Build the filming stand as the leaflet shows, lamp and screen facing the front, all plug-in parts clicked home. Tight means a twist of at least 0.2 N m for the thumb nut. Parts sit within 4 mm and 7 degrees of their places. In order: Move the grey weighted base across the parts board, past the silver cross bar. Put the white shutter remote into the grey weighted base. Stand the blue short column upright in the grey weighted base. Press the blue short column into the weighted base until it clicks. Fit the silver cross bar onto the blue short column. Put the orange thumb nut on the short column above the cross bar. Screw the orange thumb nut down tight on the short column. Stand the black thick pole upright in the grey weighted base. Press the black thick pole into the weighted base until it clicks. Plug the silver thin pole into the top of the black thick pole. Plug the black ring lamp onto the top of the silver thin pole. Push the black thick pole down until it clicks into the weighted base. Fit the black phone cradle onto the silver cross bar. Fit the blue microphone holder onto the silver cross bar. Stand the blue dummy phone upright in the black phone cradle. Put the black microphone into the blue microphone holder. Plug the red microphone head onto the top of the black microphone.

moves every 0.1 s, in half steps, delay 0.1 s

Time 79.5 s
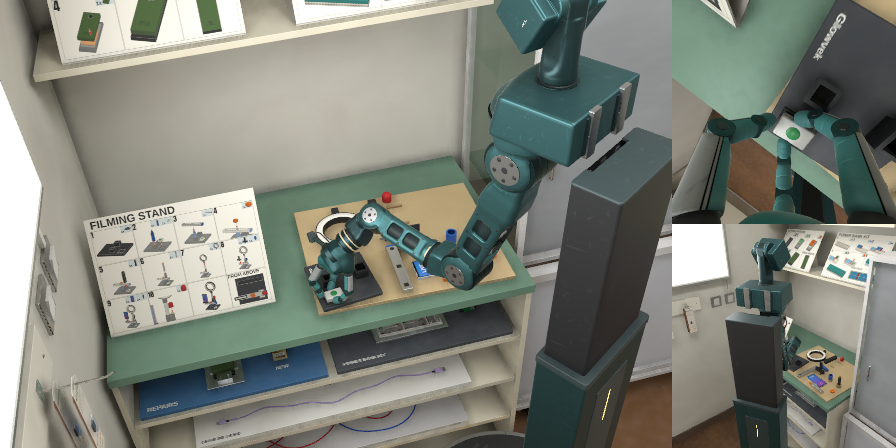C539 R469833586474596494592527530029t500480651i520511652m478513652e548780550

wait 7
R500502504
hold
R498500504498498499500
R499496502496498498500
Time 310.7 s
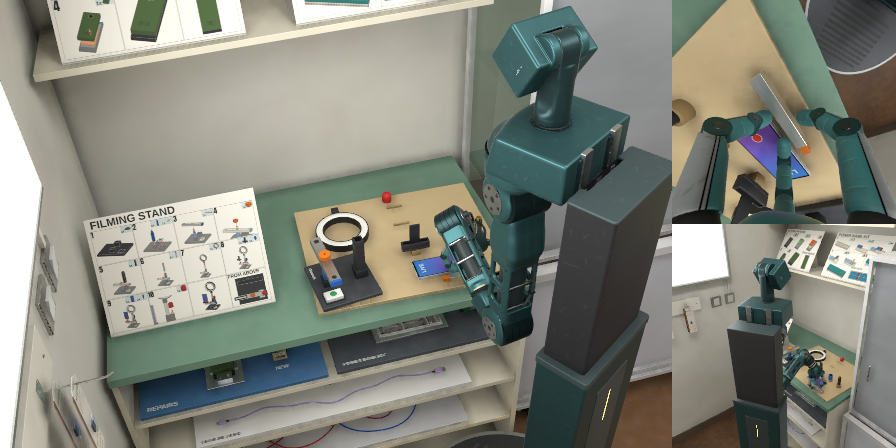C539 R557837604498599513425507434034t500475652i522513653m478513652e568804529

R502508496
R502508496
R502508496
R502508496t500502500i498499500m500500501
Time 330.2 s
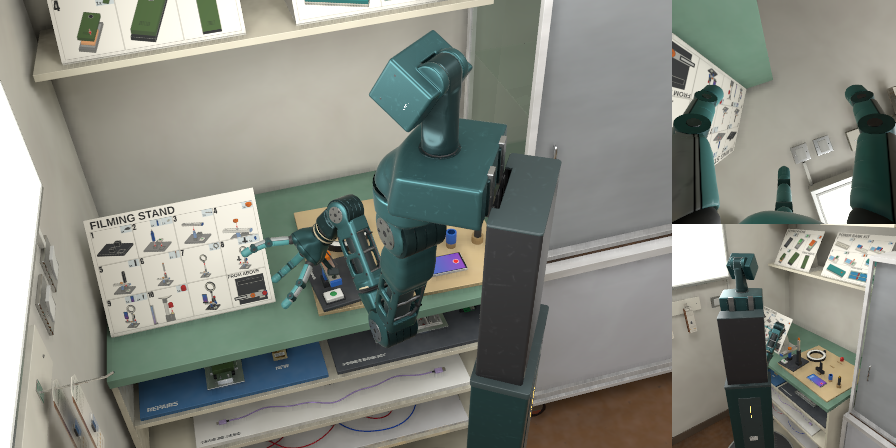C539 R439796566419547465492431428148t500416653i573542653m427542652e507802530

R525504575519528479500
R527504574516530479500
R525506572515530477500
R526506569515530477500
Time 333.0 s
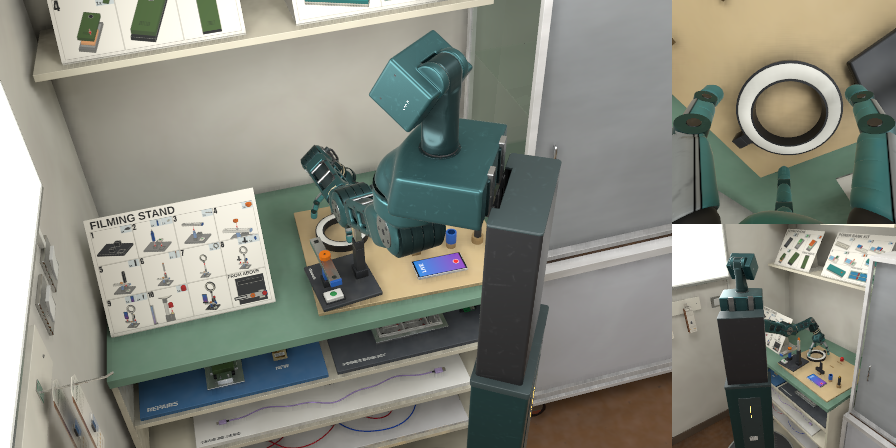C539 R479829654500600500426499433148t500416653i573542653m427542652e489761582

Rt500498499i501501499m498501500
Rt500492495i507504496m493504496
Rt500483489i514508490m486508491
Rt500480486i518511487m482510487
Rt500483487i515509488m484509488
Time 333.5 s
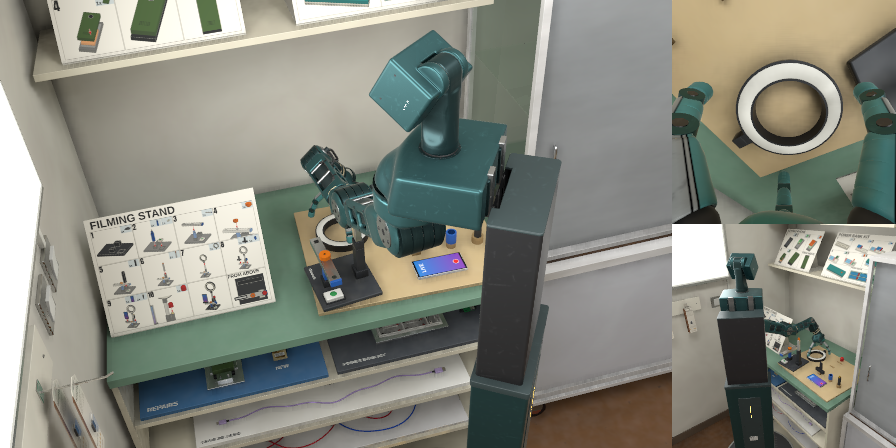C539 R479829654500600500426500433148t500404645i582547647m418547647e489761582

hold
Rt500497497
hold
hold
R499502498t500509507i494497503m506497503
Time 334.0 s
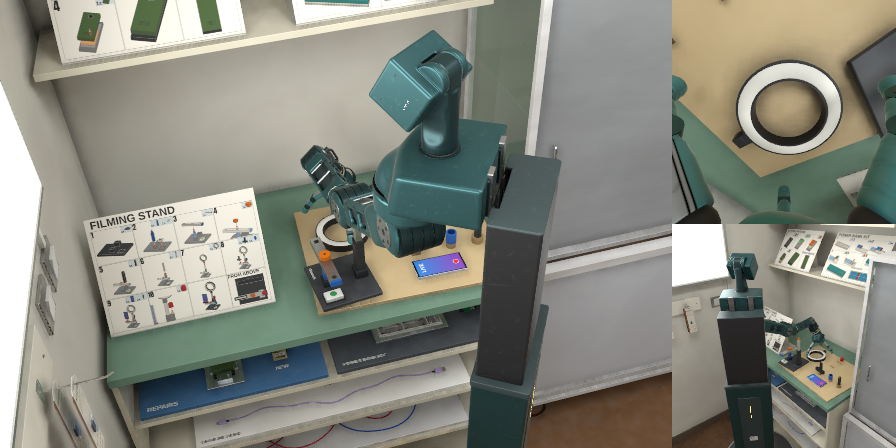C539 R479829654500600500426500433148t500391635i594554638m405555637e489761582

R499506498t500515511i490494507m511494507
R497512497502498499500t500513510i489494508m511494508
R498516494t500511508i490494508m510494508
R496520493t500508506i490494508m510494508
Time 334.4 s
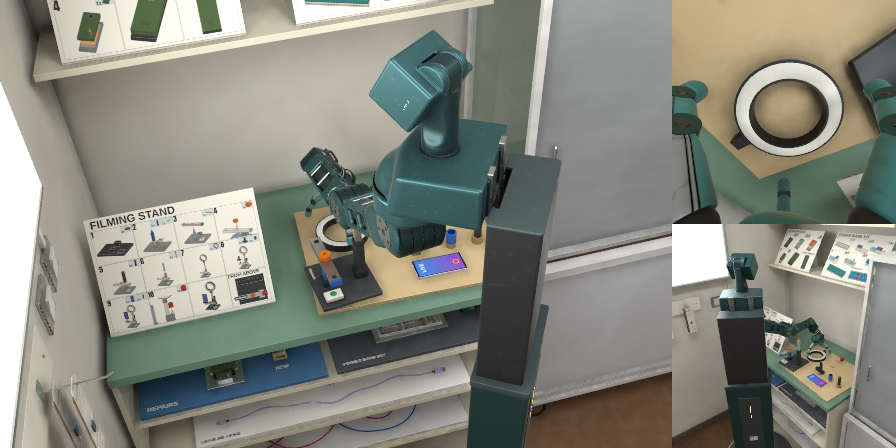C539 R478831654500600500426500432148t500405646i584549645m415549644e489761582

R498520494500498500500t500500499i496498502m504498502
R497518497t500505501i490494504m510494504
R499516496t500502501i498499502m503498502
R499512498t500501501
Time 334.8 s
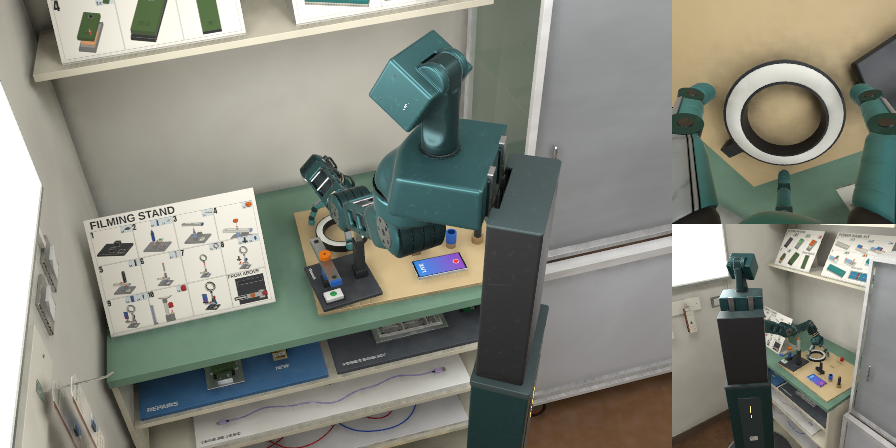C539 R478835653500600500427500432148t500411649i574543650m425543650e489762581

R499512498i501501500
R500508500t500501501
R500508500
R500506500
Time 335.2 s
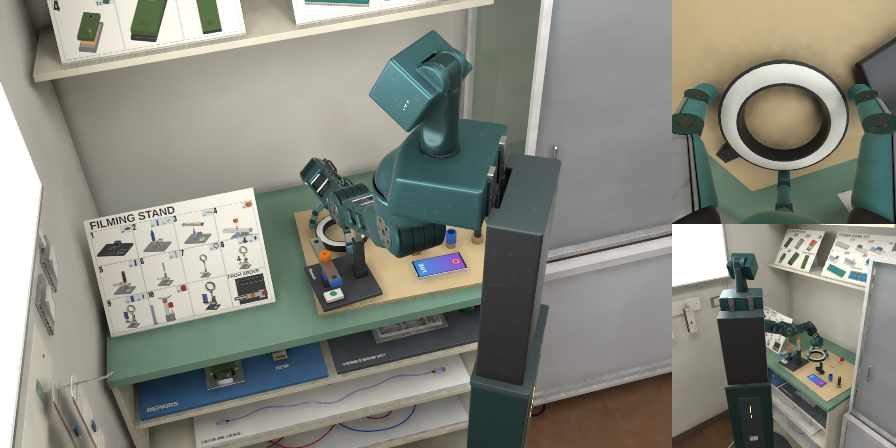C539 R478837653500600500427500432148t500412650i575543651m425543651e488761581

R500504500
R500502500
Ri501500500
hold
Rt500507501i496498501m504498501
hold
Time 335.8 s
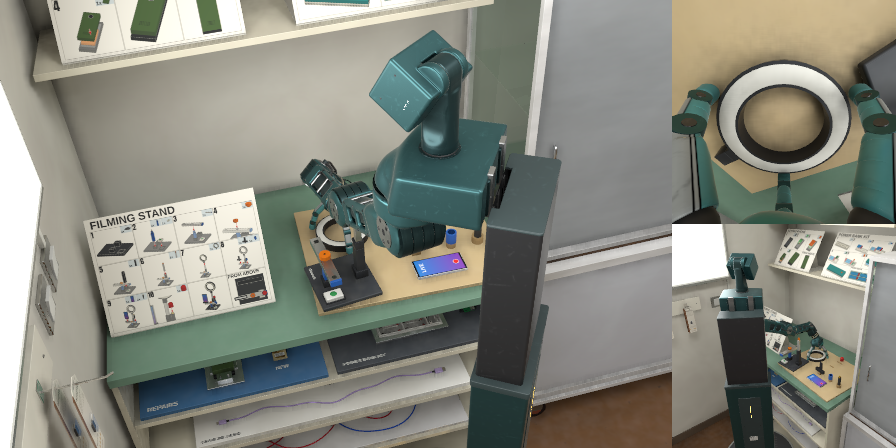C539 R478838653500600500427500432148t500413651i576544651m425543651e488760582

Rt500505501i496498501m503498501
Rt500500501i495497501m505497501
Rt500503502i494496503m506496503
Rt500510503i487492504m513492504
Rt500516503i480488505m520488505
Rt500516504m520488505
Rt500515503i480488505m520488505
Rm520488505
hold
Ri480488505m520488505
hold
R500498500
R500492500
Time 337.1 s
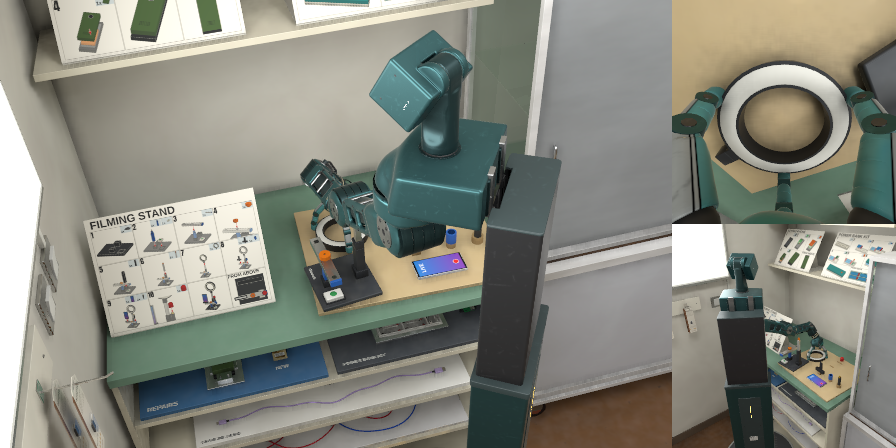C539 R478838653500600500427500432145t500420653i570540653m430541652e488760582

R497480500501502502500
R491468502504506502500
R483460501508514506500
R476452502512522511500
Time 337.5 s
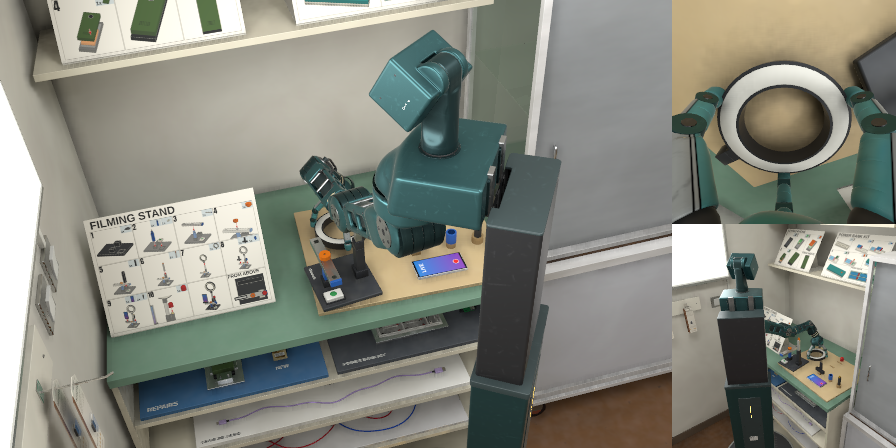C539 R477835653499600501426500433145t500420653i570540653m430541652e488763580

R470452501513526515500
R466452502515528519500
R467454498515530519500
R471454496516532520500
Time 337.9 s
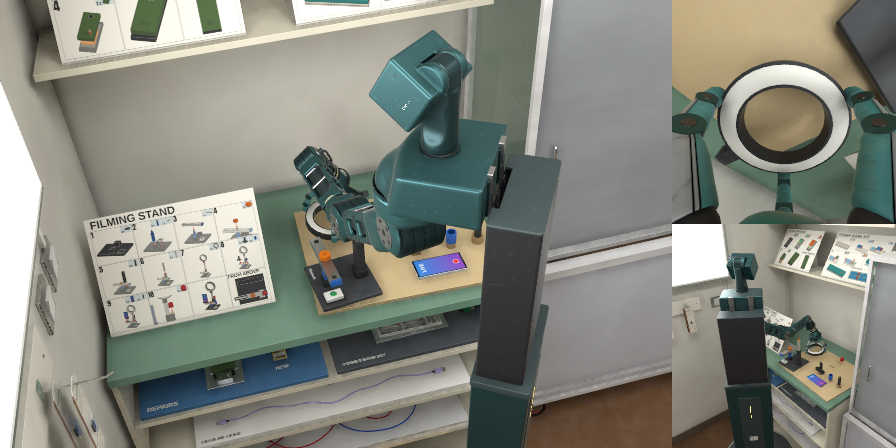C539 R471825654490599512415498447145t500420653i570540653m430541652e488767577

R472454494516530520500i480487505m520487505
R477458493515528521500i480487505m520487505
R480460491515528521500i481487505m520487505
R484460490516528523500i481487505m519487505
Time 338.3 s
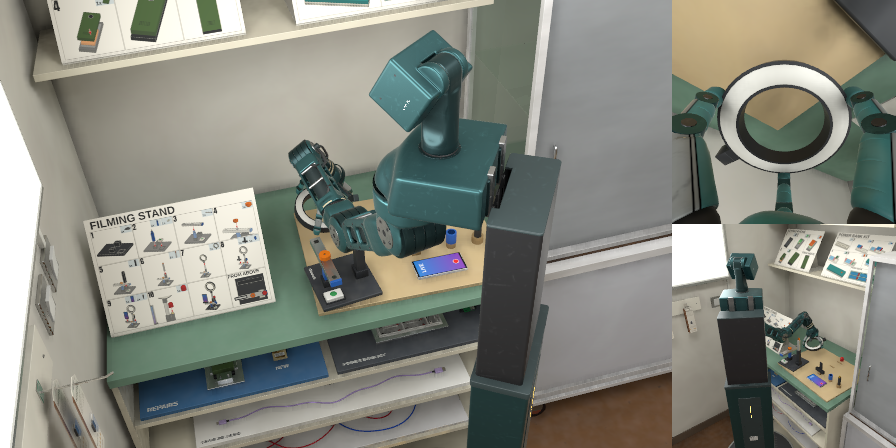C539 R465816653480595526407490465145t500420653i570540653m430541653e487772573

R488462489516528523500i481487505m519487505
R491462489516528523500i480487505m519487505
R494464487516526523500i480487505m519487505
R497466487517526524500i481487505m519487505
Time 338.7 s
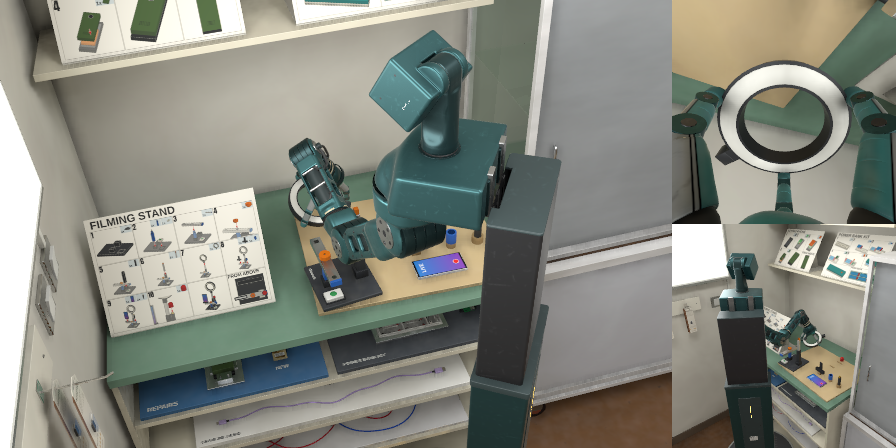C539 R462808651473587542404478483145t500420653i570540653m430541653e488777569

R501466486517526524500i481487505m519487505
R503466485517526524500i481487505m519487505
R505466483517524524500i481487505m519487505
R507466484519524526500i481487505m519487505
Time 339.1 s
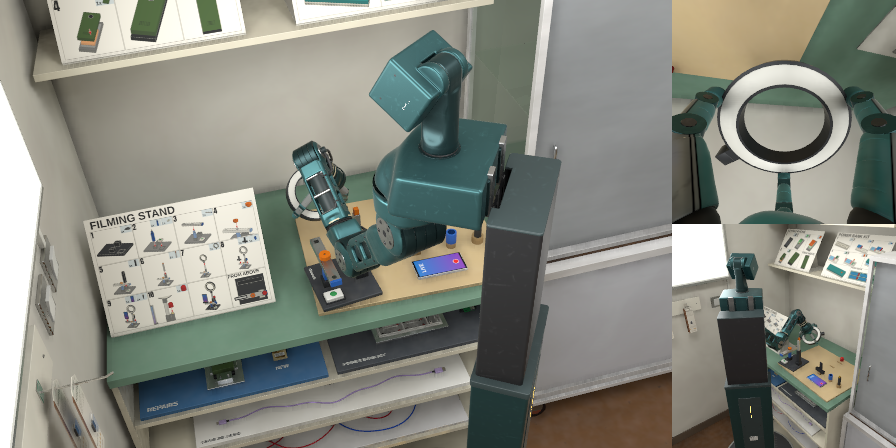C539 R462800649468575557407462497145t500420653i570541653m430541653e490782564

R509466482517524524500i481486505m519487505
R510466481517526524500i481486505m519487505
R512466480517526524500i481486505m519487505
R512464480520524525500i481486505m519486505
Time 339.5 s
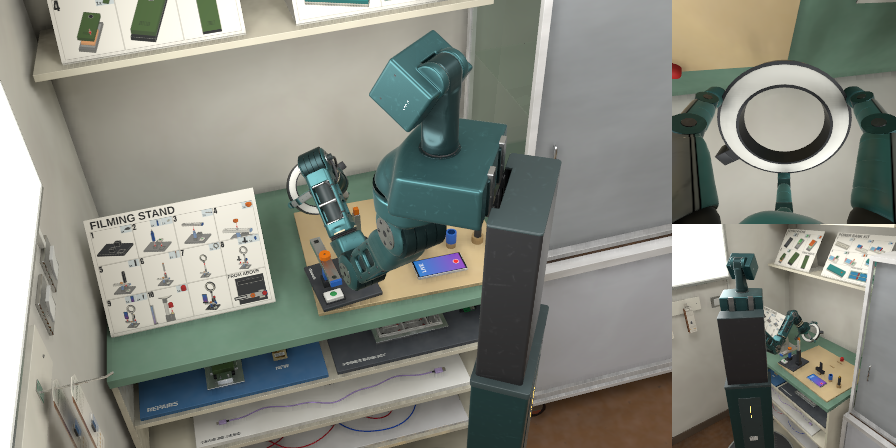C539 R464793646467561572416446507145t500420653i570540653m430541653e492787558

R512462477520524525500i481486505m519486505
R512462477517524524500i481486505m519486505
R512462477517524524500i481486505m519486505
R512462477519526526500i481486505m519486505
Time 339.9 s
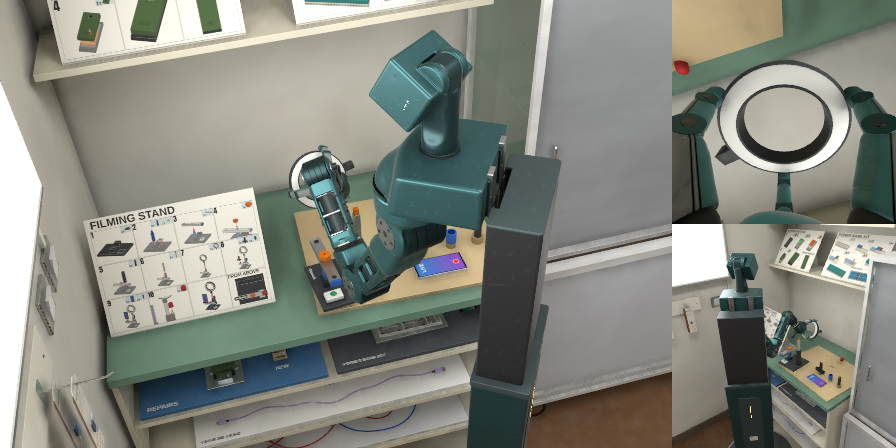C539 R466785642472545585429431513145t500420653i570540653m430541653e494791552

R514462476519526526500i481486505m519486505
R514462476517524524500i481486505m519486505
R513460474517524524500i481486505m519486505
R513460474517524524500i481486505m519486505
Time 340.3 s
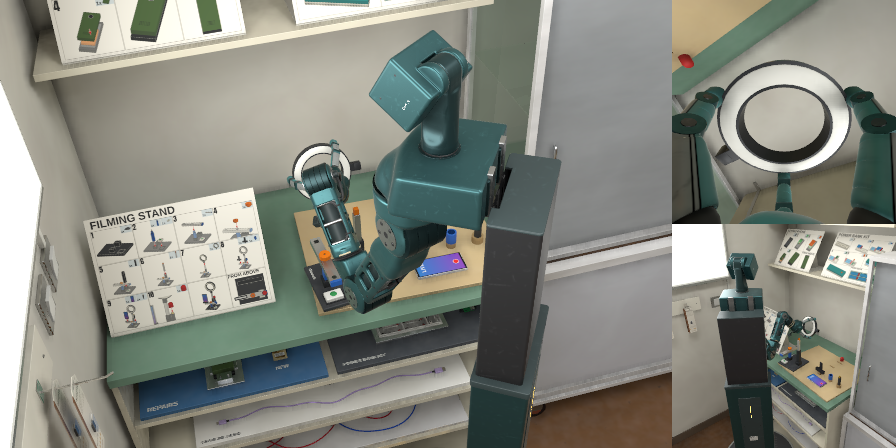C539 R469777637481529594445418515145t500420653i570540653m430541653e494794547

R513460474519526526500i481486505m519486505
R511462476519526526500i481486505m519486505
R513460474519524526500i481486505m519486505
R513460474517524524500i481486505m519486505
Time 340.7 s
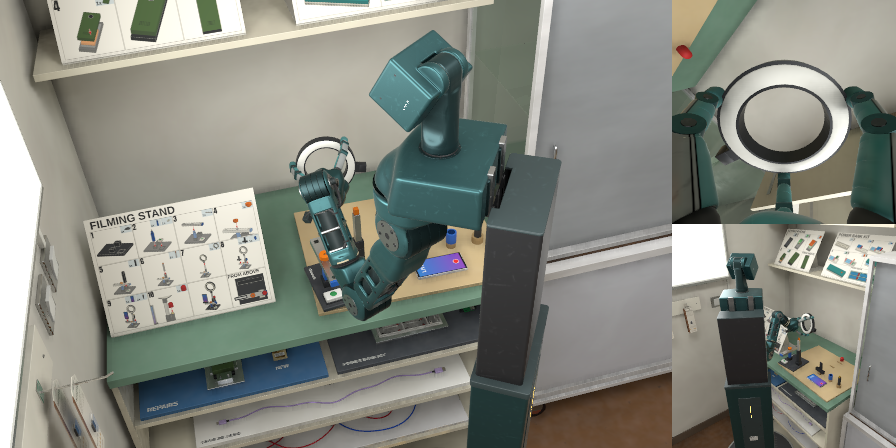C539 R472768632495515599464407512145t500420653i570540653m430541653e493795544

R513460474517524524500i481485505m519486505
R511462476519526526500i481485505m519486505
R513462474519524526500i481485505m519486505
R514462476519524526500i482485505m519486505
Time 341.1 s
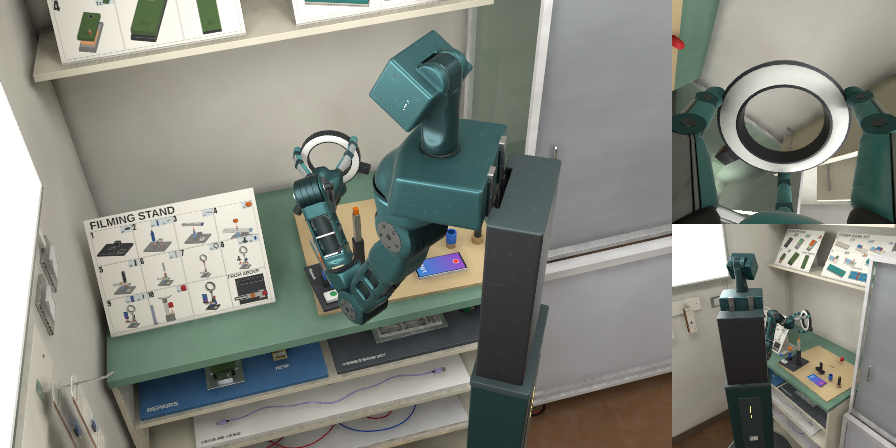C539 R475760627511503599483402504145t500420653i570540653m430541653e491795542

R514462476519524526500i482485505m518486505
R512462477520524525500i482485505m518485505
R514462476520524525500i482485505m518485505
R515462477519524526500i482485505m518485505
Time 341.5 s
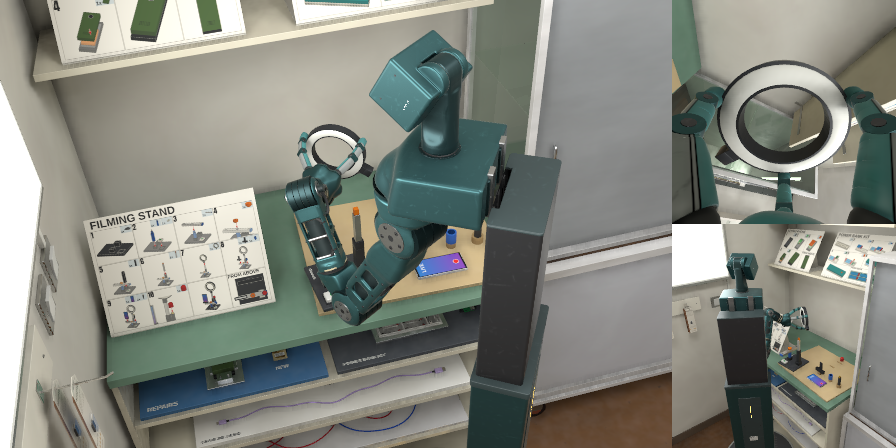C539 R479752622528493596501400492145t500420653i570540653m430541653e488794541

R515462477519524526500i482485505m518485505
R515464477519524526500i482485505m518485505
R515464477520524525500i482485505m518485505
R514462479520522525500i482485505m518485505
